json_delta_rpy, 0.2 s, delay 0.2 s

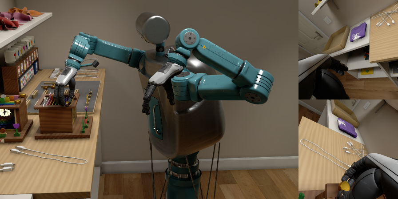R 537 42 153, 0 0 -100, 80 61 0, 18, tips 15 31 124, 24 64 125, 6 64 125. L 297 469 246, 0 0 -100, -91 -42 0, 96, tips 15 12 123, 21 -106 124, 4 -106 125. Base. Camera 705 1598 638, -30 -91 -30, -95 31 1

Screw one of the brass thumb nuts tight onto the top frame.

{"right": {"position": {"x": 0.0, "y": 0.1, "z": -0.5}, "rotation": {"roll": -0.2, "pitch": -0.1, "yaw": -22.5}, "grip": 0.02, "thumb": {"thumb_x": -0.6, "thumb_y": -3.4, "thumb_z": 1.3}, "index": {"index_x": 0.1, "index_y": 2.0, "index_z": 0.9}, "middle": {"middle_x": 0.2, "middle_y": 1.4, "middle_z": 1.4}}}
